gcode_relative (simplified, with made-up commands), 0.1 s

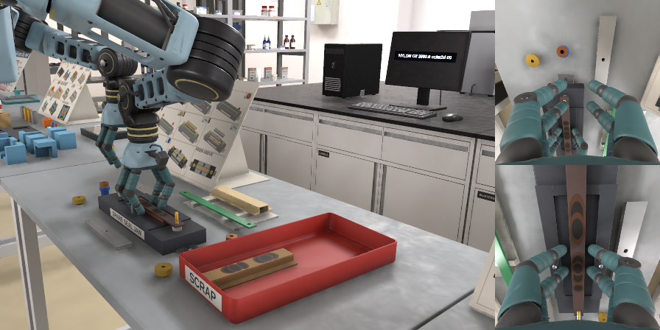R 353 -2 896, 0 0 -100, -100 1 0, 29, tips 19 -22 131, 19 23 131, -19 22 131, -19 -22 131. L 383 169 951, 0 0 -100, 100 -1 0, 29, tips 18 22 131, 19 -23 131, -19 -22 131, -19 22 131. Base. Camera -53 -843 1232, 60 75 -27, 78 -62 0

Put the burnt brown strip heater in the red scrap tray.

T1 G91 G1 X-0.1 Y-0.7 Z-0.3 A0.0 B0.0 C0.0 S28.7
T2 G91 G1 X0.0 Y0.0 Z0.0 A0.0 B0.0 C0.0 S29.0
